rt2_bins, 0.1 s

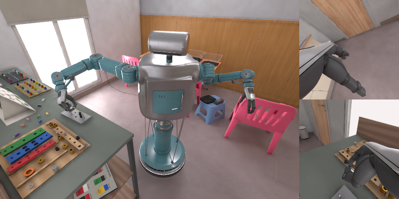R 230 -573 135, 9 58 -81, 99 -15 1, 0, tips 18 36 106, 19 56 108, 6 44 65. L 145 540 51, 0 0 -100, -100 0 0, 96, tips 15 12 123, 21 -106 124, 4 -106 125. Base. Camera 951 -137 676, -83 2 -56, 3 100 -1

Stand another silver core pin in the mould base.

0 133 129 128 137 125 113 254 128 128 128 128 128 128 128 128 128 128 128 128 128 128 128 0 128 128 128 128 128 128 128 128 128 128 128 128
